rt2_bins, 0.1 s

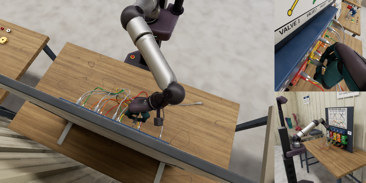R 705 192 295, 33 5 -94, 12 -99 -1, 3, tips 19 33 107, 19 57 107, 7 45 63, -10 43 56, -22 42 51. Base. Camera 837 254 998, -34 -14 -93, -39 92 0

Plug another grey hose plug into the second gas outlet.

0 129 128 128 128 129 128 255 127 129 128 128 128 128 128 128 128 128 128 128 128 128 128 128 128 128
